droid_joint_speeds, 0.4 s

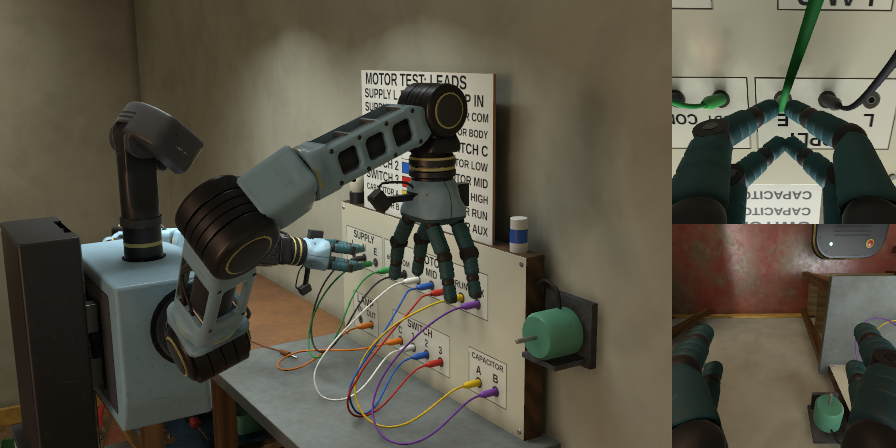R joints 18 136 4 93 -43 108 95, 319 -419 384, 0 0 -100, 0 100 0, 112, tips 19 -66 131, 19 66 131, -19 66 131, -19 -66 131. L joints 75 77 -76 129 13 -54 -11, 583 273 235, 98 0 -22, 0 100 0, 3, tips 18 8 131, 19 -11 131, -19 -5 131, -19 7 131. Torso joints 625. Base. Camera -299 -1344 691, 45 87 -20, 89 -46 -3

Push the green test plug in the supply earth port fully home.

[-0.01, 0.00, 0.00, -0.01, 0.00, 0.00, 0.00, 0.00, 0.000, 0.000, 0.000, 0.000, 0.000, 0.000, 0.000, 0.000, 0.000, 0.000, 0.000, 0.000, 0.01, -0.08, 0.01, -0.12, 0.02, 0.04, -0.04, 1.00, 0.000, -0.004, -0.003, 0.000, 0.000, 0.000, 0.000, 0.003, -0.001, 0.000, -0.004, -0.002, 0.000, 0.000, 0.000, 0.000]
